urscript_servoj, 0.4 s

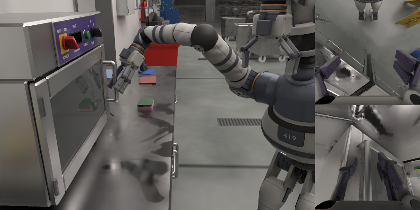R joints 153 0 -85 93 91 -85 -92, 443 -519 164, 67 -1 -74, 1 100 0, 50. L joints 165 7 94 72 -39 -111 78, 281 -9 275, 0 0 -100, 0 100 0, 120. Torso joints 383. Camera 997 373 465, -61 -71 -35, -76 65 -2
servoj([2.6759, 0.0025, -1.4814, 1.6179, 1.5861, -1.4763, -1.6116]) # right
rq_move(148) # right
servoj([2.8847, 0.1135, 1.6337, 1.2648, -0.6814, -1.9405, 1.3625]) # left
rq_move(0) # left
set_torso([0.383])

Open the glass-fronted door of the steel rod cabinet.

servoj([2.6694, 0.0161, -1.4692, 1.6040, 1.5942, -1.4774, -1.6270]) # right
rq_move(234) # right
servoj([2.8835, 0.1117, 1.6327, 1.2622, -0.6815, -1.9418, 1.3614]) # left
